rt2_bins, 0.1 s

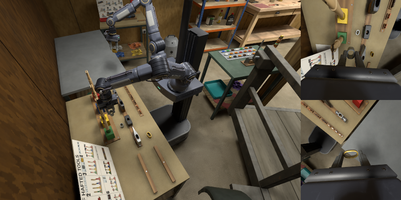R 374 -429 1083, 12 12 -99, 71 -71 0, 46. L 597 177 1002, 0 0 -100, -100 0 0, 24. Base. Camera 622 800 1746, -30 -60 -74, -89 45 -1

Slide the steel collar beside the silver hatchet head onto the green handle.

0 128 128 128 128 128 128 171 132 127 133 128 128 128 252 128 128 128
